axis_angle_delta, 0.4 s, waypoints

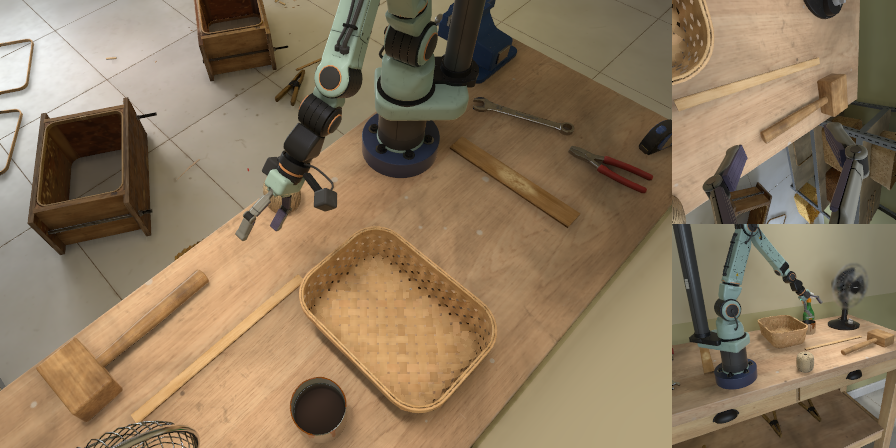R 351 -243 219, 44 -49 -76, 61 -46 65, 70. Camera 752 -95 854, -54 -4 -84, -2 100 -4

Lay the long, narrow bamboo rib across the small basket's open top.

position: 3.7 -3.1 -4.6; rotation: 0.46 -0.50 -0.74 31.3; gripper: 6.4
